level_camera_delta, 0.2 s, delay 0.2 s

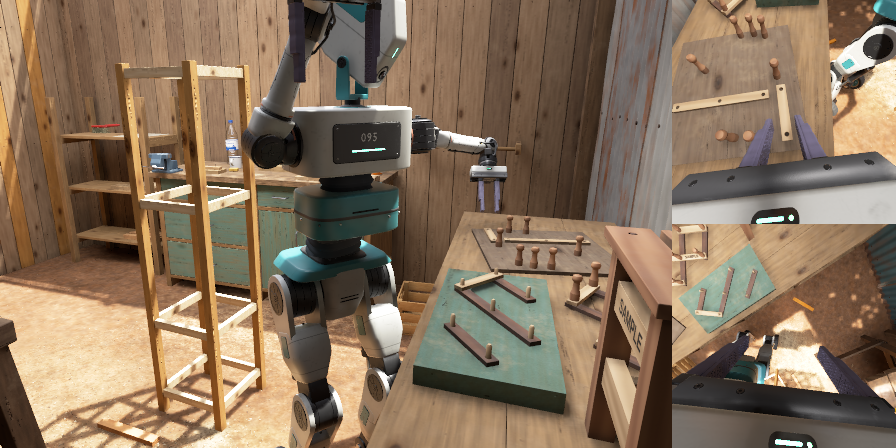R 1 -29 833, 0 100 0, -87 0 -50, 128. L 563 413 1667, -8 82 -57, -99 0 14, 40. Base. Camera 515, 0 27 96, 100 1 0

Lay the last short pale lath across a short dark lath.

R500500500 L498528481501500500500 B500500500
